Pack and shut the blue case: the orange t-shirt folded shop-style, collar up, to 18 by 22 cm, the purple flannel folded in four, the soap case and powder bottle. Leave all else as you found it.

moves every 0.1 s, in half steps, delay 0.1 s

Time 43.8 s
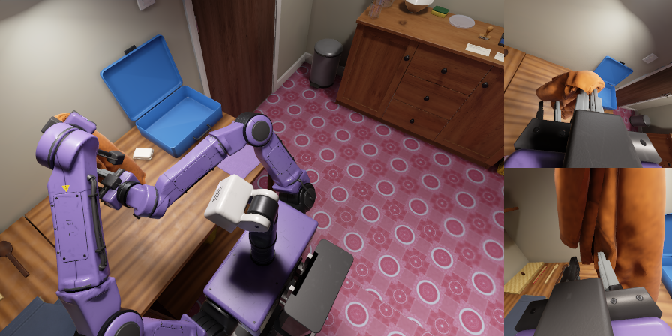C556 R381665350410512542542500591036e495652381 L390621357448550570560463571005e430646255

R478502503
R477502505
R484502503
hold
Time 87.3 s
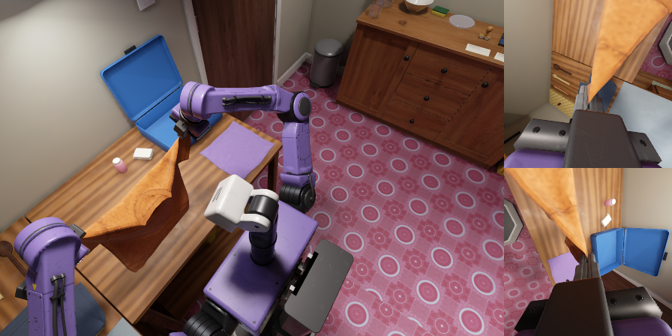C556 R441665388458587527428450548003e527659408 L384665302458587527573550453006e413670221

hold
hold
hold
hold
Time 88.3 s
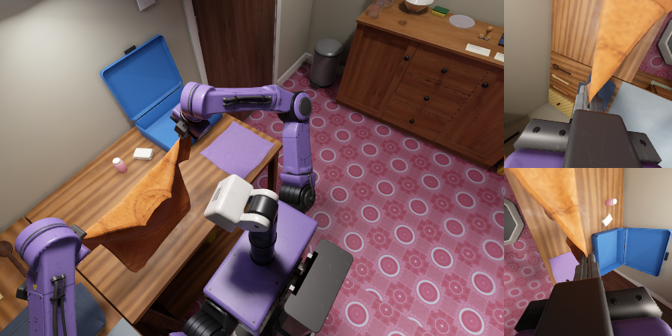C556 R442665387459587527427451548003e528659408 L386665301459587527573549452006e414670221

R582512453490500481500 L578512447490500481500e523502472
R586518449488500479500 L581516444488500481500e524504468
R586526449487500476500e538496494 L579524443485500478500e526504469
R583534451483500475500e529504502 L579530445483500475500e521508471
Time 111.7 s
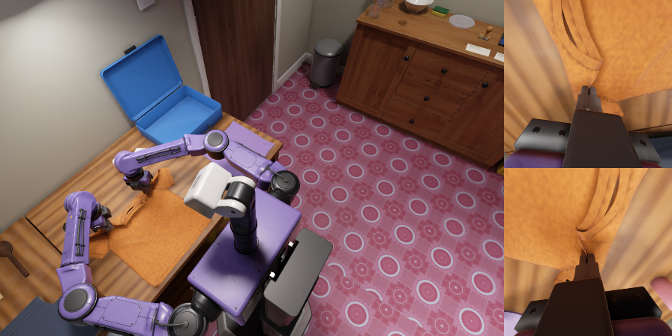C556 R378765395500600500400500509003e461704408 L348765354500600501545500410002e378706276

R500498500 L500500500499498502500
R497494503499506502500 L497496501501494503500
R492488506500514506500 L492490504505486504500
R485484512500524511500 L487484506509476505500
R480480514501532515500 L480482510513466507500
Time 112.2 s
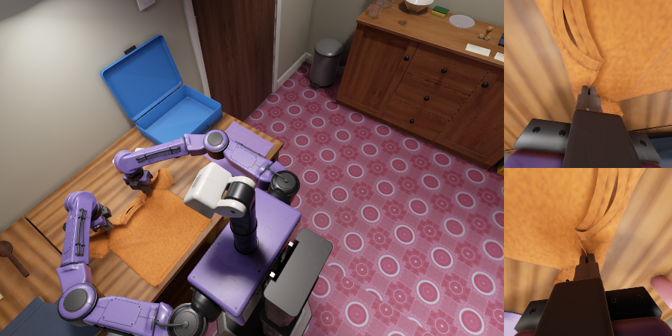C556 R378764395499600500401499512003e461704409 L348764354499600501547501412002e378705276

R474480519500536517500 L475484512514462507500e498496493
R469482521500538517500 L471486515514458507500e499498496
R466488524500538517500 L469490517514458507500e499504497
R464492523500540517500e500502500 L466494518516458508500e500504500
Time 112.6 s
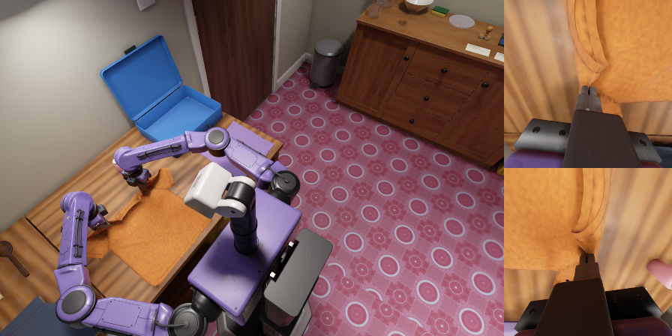C556 R374761398491600501405491529003e462702410 L344762356495600507562509422002e378704274

R461498527500540519500 L463500521516458508500
R460506529500540519500 L460506524516458508500
R457512532500540519500 L457512525516458508500
R455520533500540517500 L457520527516458508500
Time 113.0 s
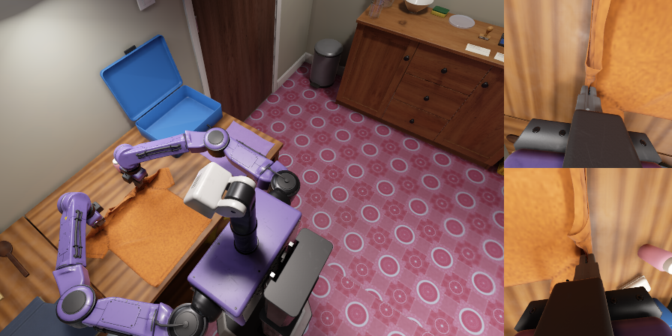C556 R368761402482598504415483549003e461702409 L339761359489598514578517440002e378705275

R453528532502540518500 L457528527516458508500
R454534528500538517500 L457534525516460508500
R464536525501532515500 L465534522513468507500
R473534518500524511500 L473530516511476506500
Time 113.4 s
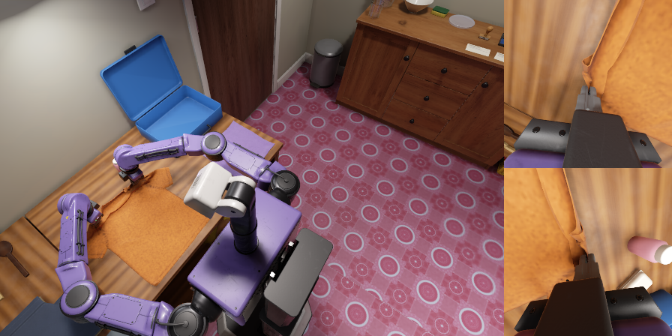C556 R361765407475596509429476566003e459704405 L332765364482597519589524461002e379706278

R483522511 L486520510
L492510504503492503500
hold
L500500500
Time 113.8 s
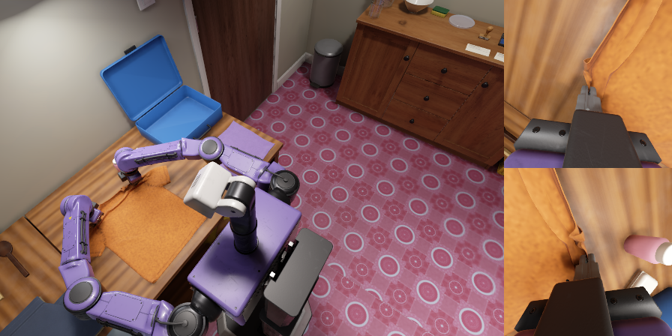C556 R358769409472595511437473573003e457707403 L329769366478595521592528471002e379708280

hold
hold
R500500500500500500509 L500500500500500500510
L500500500500500500509
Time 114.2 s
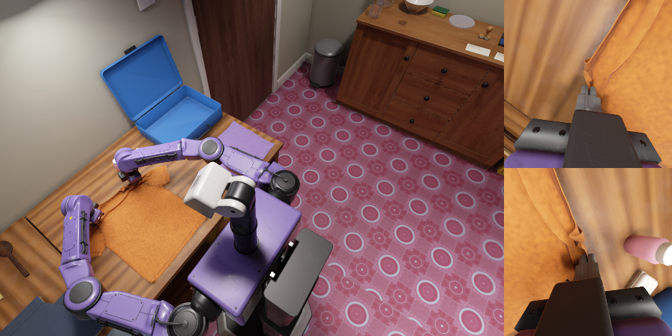C556 R358769409472595512437472573004e457707403 L329769366477595521592528472005e379707280

hold
hold
hold
hold
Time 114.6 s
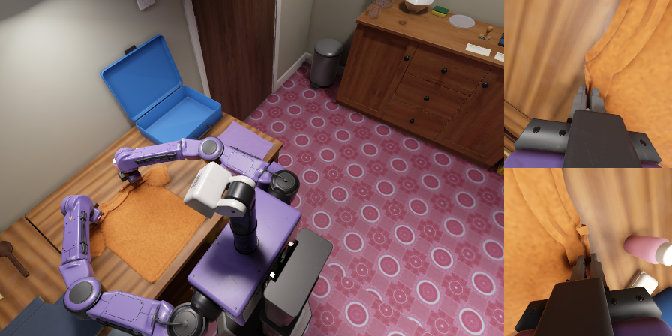C556 R358769409472595512437472573012e457707403 L329769366477595521592528472011e379708280

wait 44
R500500500500500500512 L500500500500500500512
hold
hold
hold
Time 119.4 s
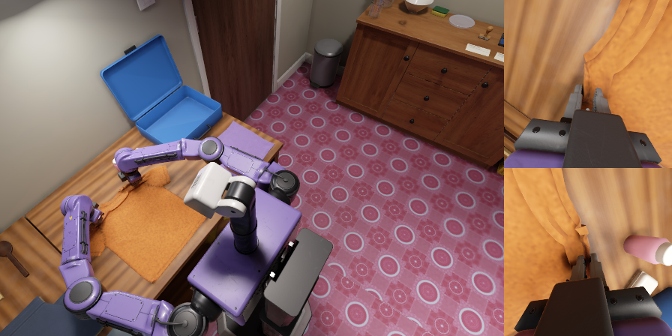C556 R357769409472595512437472573012e457707403 L329769366477595521592528472023e379708280

hold
hold
hold
hold
R500498500500500500505 L500498500500500500505
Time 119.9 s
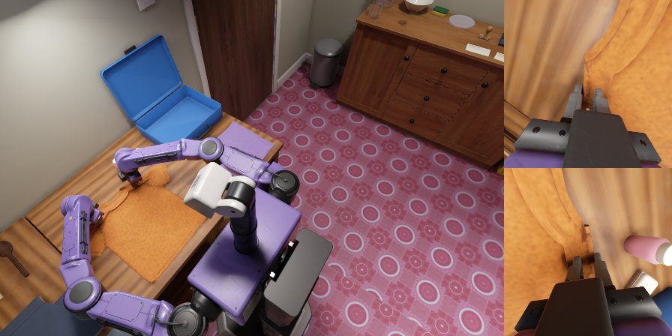C556 R357769409472595512437472573024e457707403 L329769366477595521592528472023e379708280

R500496500 L500496500
R502490501 L500490500
R501482503 L501482498
R502470505 L499470496
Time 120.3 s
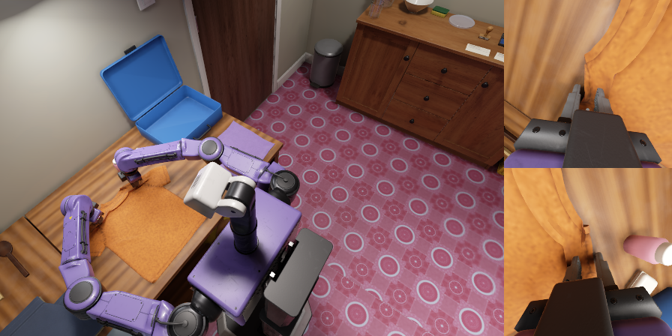C556 R357769409472595512437472573029e457707403 L328769366477595521592528472028e379707280

R506454506 L496454492e499488491
R511442510500500500504 L495442485500500500504
R519436513e521468524 L495436479
R528438516500500500504e528470535 L496438469500500500504
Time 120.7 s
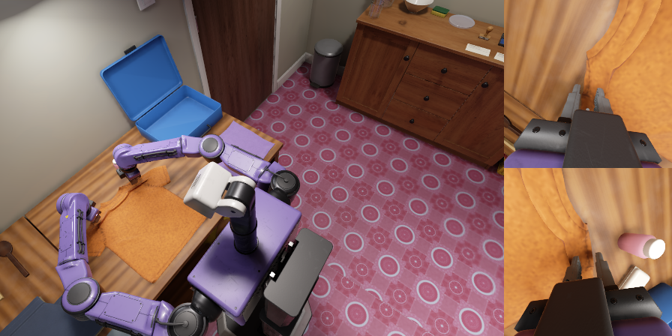C556 R358763410471595512437472573032e458704404 L328763365477595521592528472032e379705279

R537442515 L501442460
R539452516 L502450458
R538462513 L503460461
R528474510 L502474471
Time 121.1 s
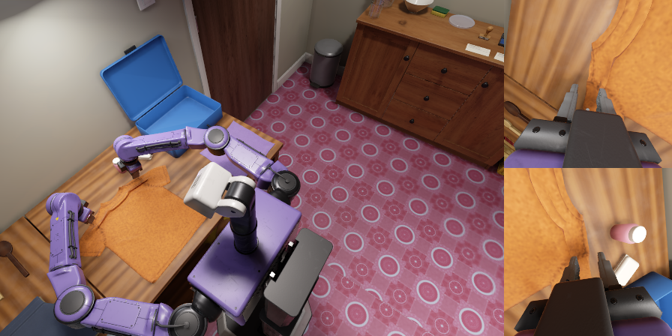C556 R363753412471595512437472573036e463699410 L328754359477595521592528472036e378701273

R517486506
R508494503500500500503 L501496492
hold
hold
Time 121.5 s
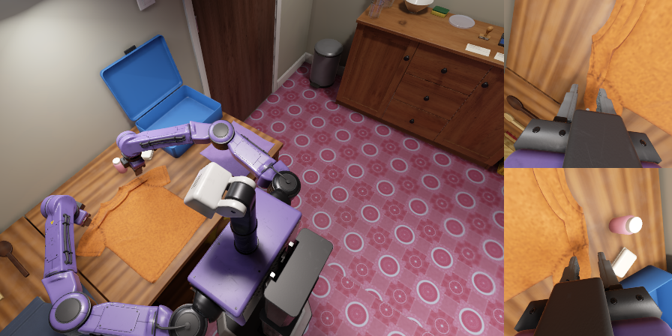C556 R367750413471595512437472573039e466696413 L328750356477595521592528472036e378700269

hold
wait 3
R510500489499506497500 L504498508503496499500
R522500474497512497497 L509498518505492498496
R540502453495520496500 L515500531508484494500
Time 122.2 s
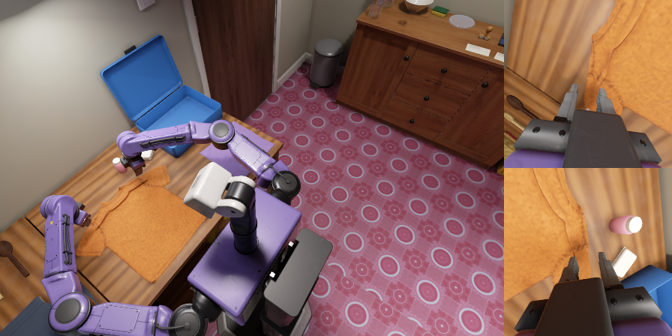C556 R367750413471595512438472573039e466696413 L328750356477595521592528472036e378700269

R552502436494528494500e519474511 L517502542511480493496
R562504426492534493500 L521502550513476492500
R566504419491536490500 L522504552514474490496
R567506418489538490500 L521506554516472491500e503504533
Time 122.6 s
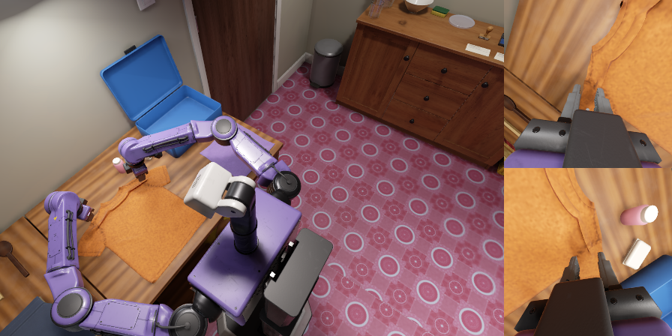C556 R374751405475596513447476581036e469692415 L330751361478595524595526482028e379699273

R568508416489540490500 L521506554517470489495e504508531
R568510416487542489500 L521508556517470489500e505512527
R567510418487542489497 L521510556519468490496
R564512419487544489500 L519514553519468490500
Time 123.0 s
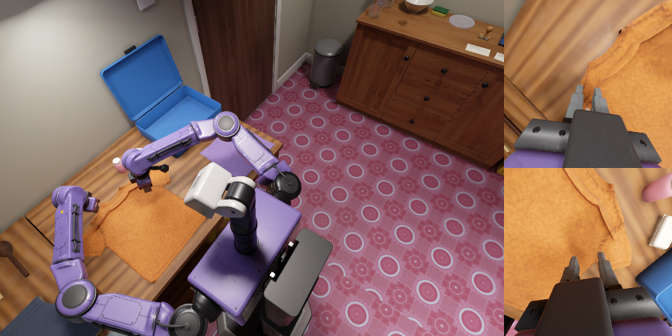C556 R384752392482598512465483592036e471686414 L334751370480594528598521499019e379700278

R564514421488544487500e502472484 L518516553519468490496
R561516424488544487500e498478482 L516516550519468490500
R557518427489544490500e497482484 L514518550519468490497
R554528430489544490500 L516526550519468490500
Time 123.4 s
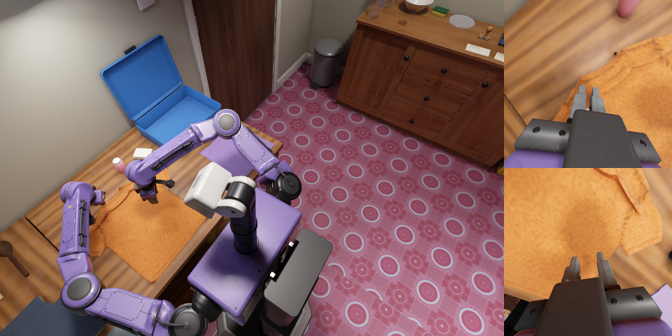C556 R393754379490599508487490599033e472681412 L337754378480592534597514518011e380701282

R552538431489542490500 L514536550517470489500
R547554438489538490500 L511550546517472489500
R540568446490534492500 L507558541514476490493
R532568458492528493500e484516492 L506560532511480493500
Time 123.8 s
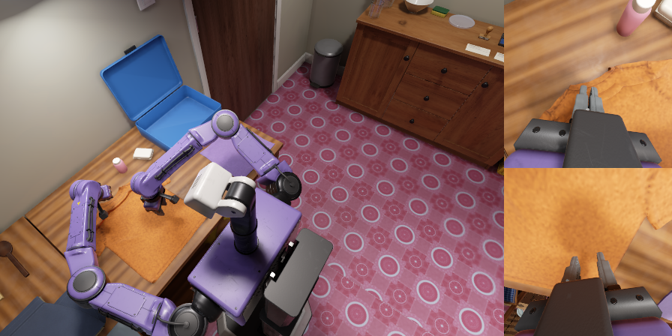C556 R401759368497600504509496599033e471679409 L339759386479590539593506535007e381704287

R523558470493520495500e484520497 L504550525510484495500
R515538480495512496500e491516501 L503532516
hold
hold
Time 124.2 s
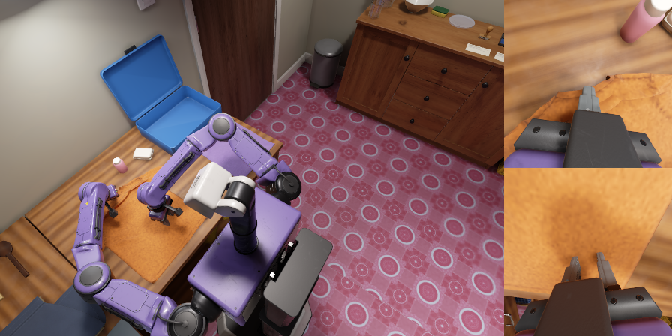C556 R406768363500600500522500598033e468681408 L340767390479588542590500545000e382707290

hold
hold
hold
R500506500 L500504500
R500512500 L500508500
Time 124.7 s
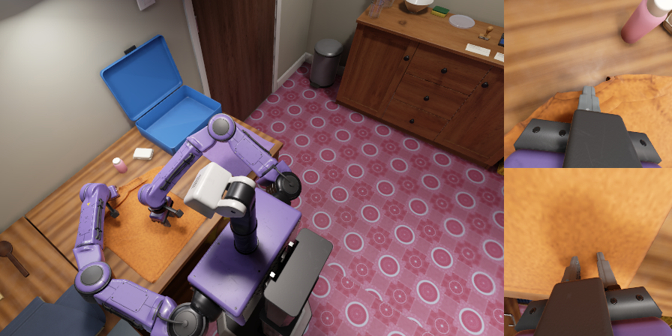C556 R406769362500600500523500597033e468682408 L340768391479588542589500545000e382708290

R500516500 L501508498
R500516500 L503508499
R500512500
R500508500
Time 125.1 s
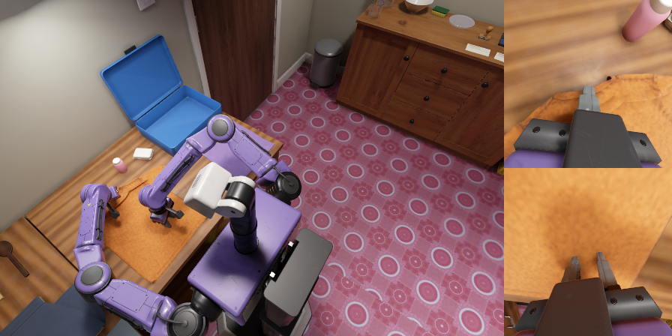C556 R406772362500600500523500597033e468683408 L340769390479588542589500545000e382708290

L500502500
R500504500 L497504501
hold
R500502500 L497504503
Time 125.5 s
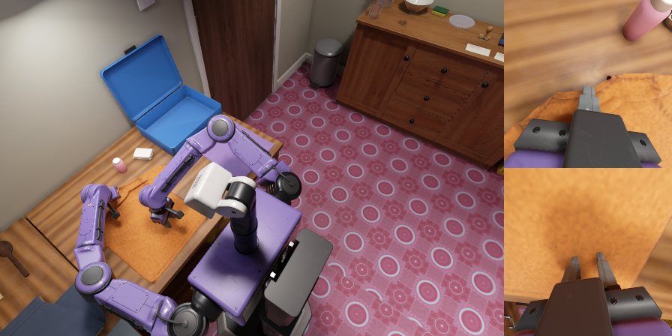C556 R406772362500600500523500597033e467683408 L340770390479588542589500545000e382708290

L497504503
L494504504
L494500506
L491500507
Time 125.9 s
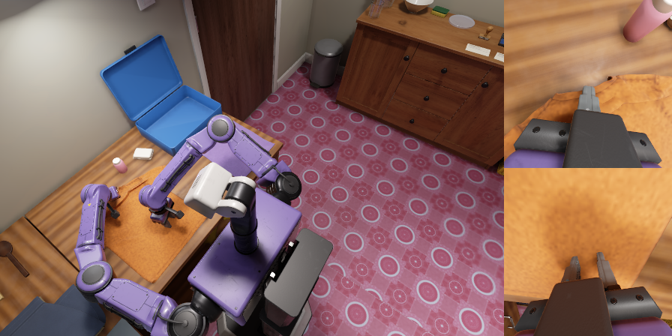C556 R406772362500600500523500597033e467683408 L339770391479588542589500545000e382709291

L489500507
L489500507
L490498505
L489498507
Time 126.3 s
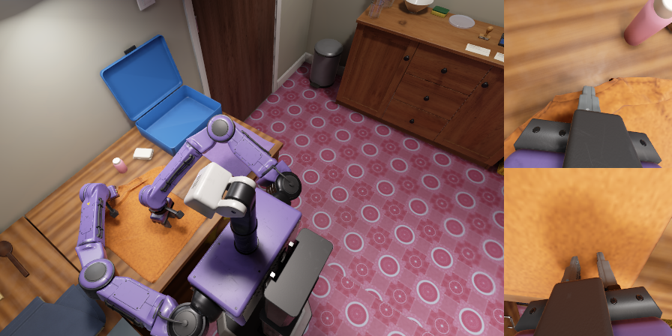C556 R406772362500600500523500597033e467683408 L338770392479588542589500545000e383709293

L489500507
L489500507
hold
hold
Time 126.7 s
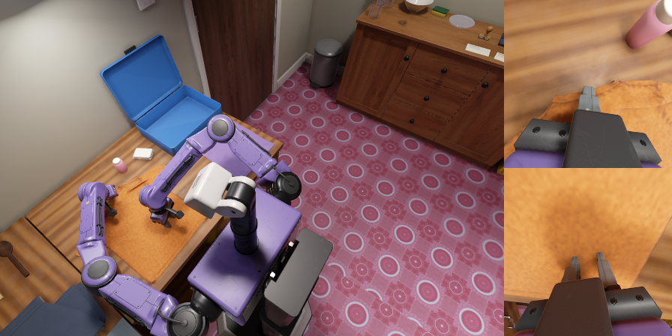C556 R406772362500600500523500597033e467683408 L336770393479588542589500545000e384710295

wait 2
L500502500
L500504500
L499506502
L496506501
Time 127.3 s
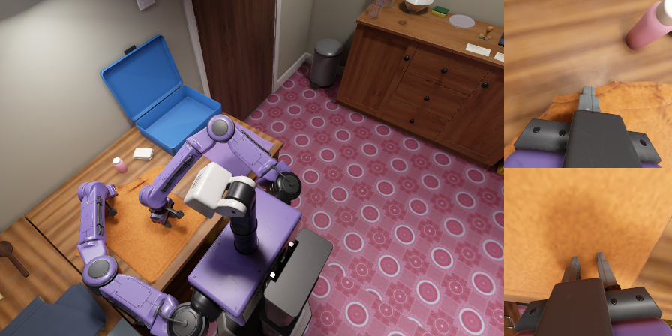C556 R406772362500600500523500597033e467683408 L336770393479588542589500545000e384710295

L495506502
L493506502
L493504502
L492504499
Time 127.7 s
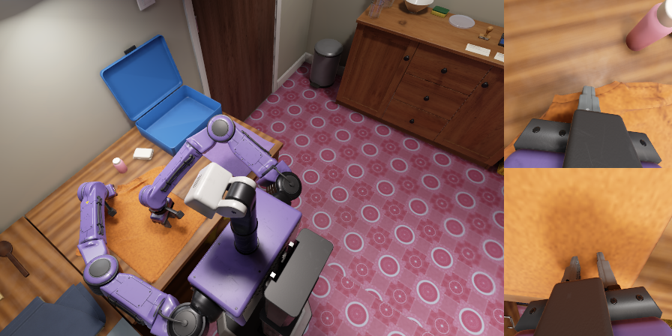C556 R406772362500600500523500597033e467683408 L335770393479588542589500545000e385711296

L492504499
L492504499
L494504500
hold
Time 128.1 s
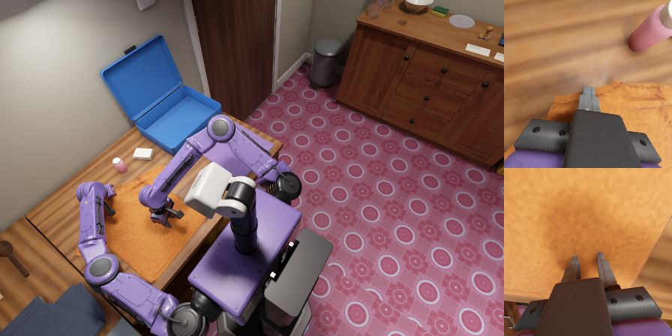C556 R406772362500600500523500597033e467683408 L334770393479588542589500545000e385711297

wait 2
R500488500 L499488497
R499474496 L498472493498498499510
R498458489500502500500 L498454482497492497507
R499448478500506500500 L500442470496484494509
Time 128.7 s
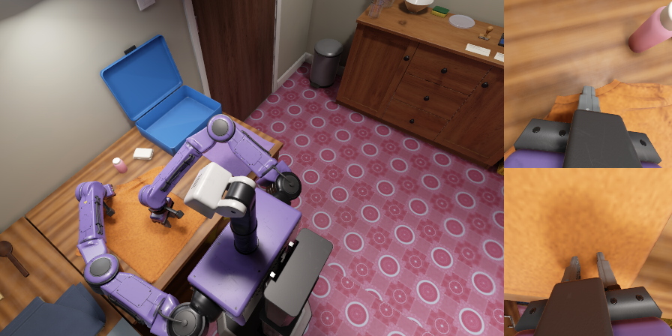C556 R406770362500600500523500597033e468682408 L334769393479588542589500545000e385710296

R497448467500510500500 L497442454493474489500
R494454458500512500500e495476473 L496450444490468486505
R491460446500512500500e487480464 L492460433489462483500
R490466437500512500500e483484458 L490464425489460483506
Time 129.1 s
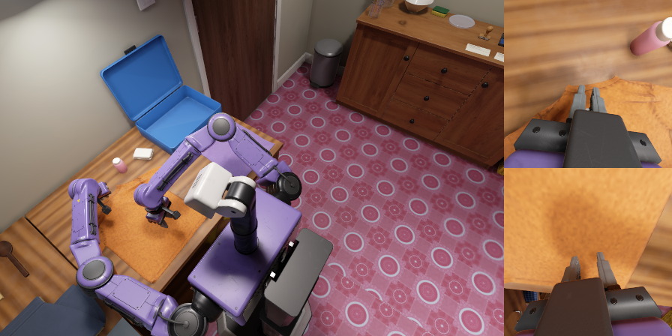C556 R405763358500600500527500596033e468677405 L333760387478590537584498555013e383704293

R489470428500512500500e477484450 L489470418487460483500
R487474421500514500500e476486443 L489472411488460481505e490476456
R489480418500514500500e475490438 L488478407488458481500e489476454
R487484415500514500500e474494436 L489482405488458481504e491482452
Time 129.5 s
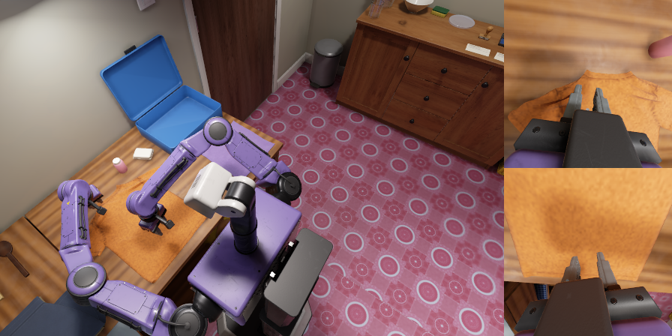C556 R404757348500600500533500594033e465675398 L332755375480594527570495572024e382699287

R487488415500514500500e474496434 L489488405487458483500
R487492415500514500500e474500434 L490492408487458483500
R487498417499512502500 L490500408487458483500
R487502417499512502500 L490504408488458481500
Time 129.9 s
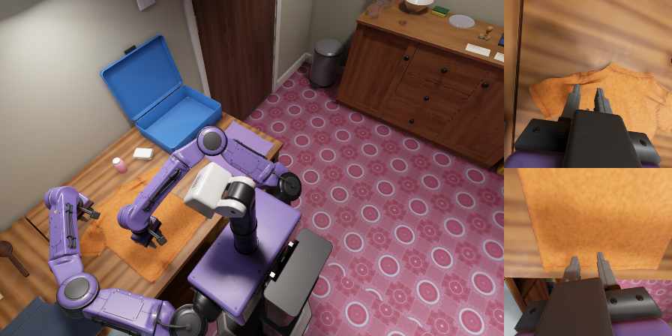C556 R401755335501600500541499591033e461674387 L330753361484597517551494586028e380696279

R485506416499512502500 L490510408488460481500
R486508419500512500500e478520435 L491514412489462483503
R489506441e475536468 L493512434491472488500
R495504466e475552506 L496508463
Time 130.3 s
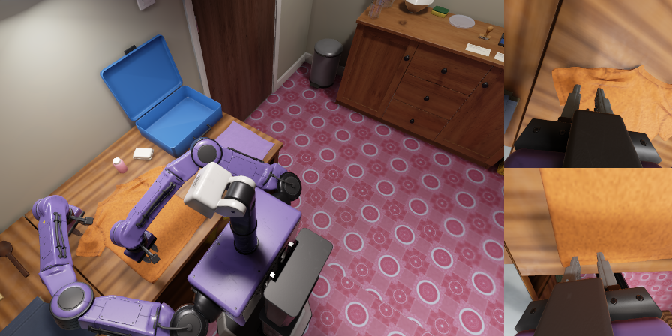C556 R399756322500600501547499588033e457675376 L328754347491599508531496595031e380694273

Re474566533 L499504485
R501500498497502501500e475574542
R500500500e475582540
R498502495e479584531 L500502494499498497500
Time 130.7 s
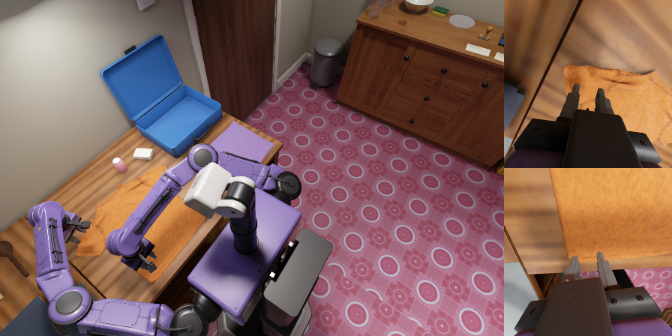C556 R398756317501600500548499588033e453684378 L327755342493600505524497597031e380694271

R493506472500504500500e479564493 L496508469498488495500
R490512450502508501500e480554461 L494518445493476489500
R488516437502510501500e484536443 L492522433493472489500
R491514442e487526447 L494520439493474489500
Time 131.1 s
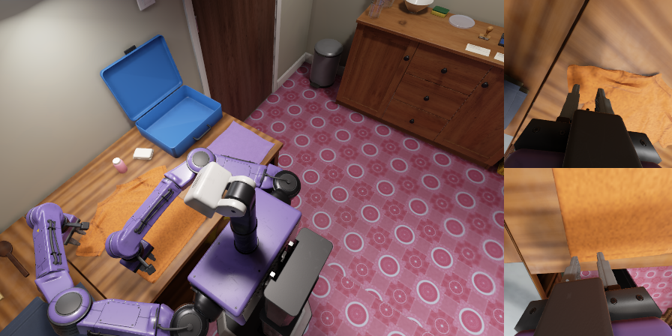C556 R397757314500600500550500587033e450695379 L327756339495600503519498598031e379694269

R492510461499506502500 L496514458
hold
L500502494499496497500
L501500498
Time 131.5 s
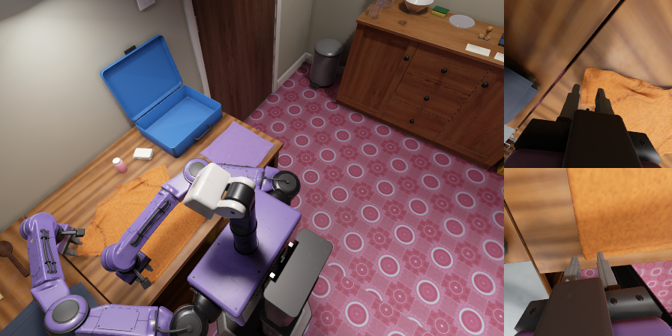C556 R396759307500600500553500585033e448699373 L326759331499600500508500600031e379695266

R501500498500500500500
hold
R500500500500500500497 L500502500
R500506500 L497508501
